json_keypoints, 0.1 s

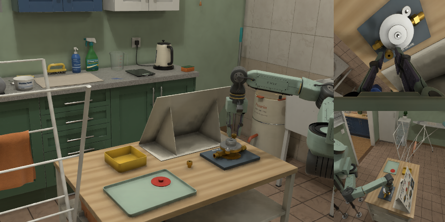R 630 -243 104, 0 0 -100, 85 53 0, 28. Base. Camera 95 1178 681, 50 -81 -31, -85 -53 3
{"arm": {"points": [630.0, -243.1, 223.7, 609.7, -256.1, 103.7, 650.7, -230.8, 103.7]}, "base": [0.0, 0.0, 0.000]}

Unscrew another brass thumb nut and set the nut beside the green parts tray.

{"arm": {"points": [630.2, -243.3, 223.9, 606.0, -244.4, 103.9, 654.1, -242.9, 103.9]}}
